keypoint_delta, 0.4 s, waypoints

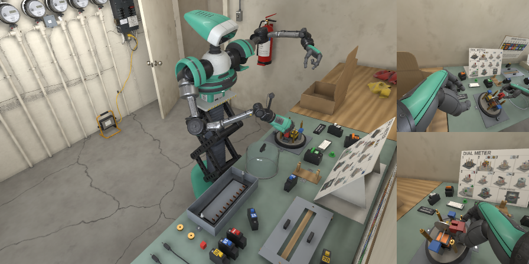R 411 784 1121, 42 78 47, 76 -2 -65, 9, tips 14 29 124, 16 63 125, 7 45 63, -10 43 56, -22 42 51. L 595 568 1408, -46 70 -54, -77 -1 64, 15, tips 15 -26 125, 15 -68 126, 6 -43 74, -10 -40 66, -21 -39 59. Base. Camera 912, -5 57 82, 100 9 0

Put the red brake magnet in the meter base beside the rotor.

R501514501506501493492501505t502517495i502483494m500500500r500500500l501499501 L500500500497500503503500498t500500500i500500500m500500499r500500500l500500500 B500500500
